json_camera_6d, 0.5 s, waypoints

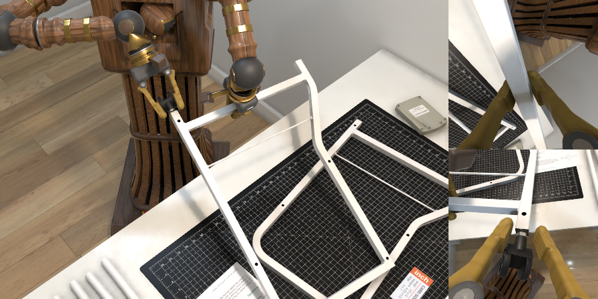R -129 -100 1208, 43 86 28, -88 47 -9, 30. L 26 -102 1272, -11 29 95, -49 -85 20, 11. Camera 1878, 1 -65 -76
{"right": {"position": [-0.129, -0.100, 1.208], "rotation": [0.212, 0.207, -0.955, -0.880, 0.466, -0.095], "gripper": 0.030}, "left": {"position": [0.026, -0.102, 1.272], "rotation": [-0.863, 0.445, -0.239, -0.492, -0.847, 0.202], "gripper": 0.011}}

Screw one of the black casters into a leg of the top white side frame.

{"right": {"position": [-0.125, -0.103, 1.208], "rotation": [0.545, 0.058, -0.836, -0.804, 0.320, -0.502], "gripper": 0.030}, "left": {"position": [0.026, -0.103, 1.270], "rotation": [-0.862, 0.447, -0.239, -0.494, -0.846, 0.199], "gripper": 0.000}}
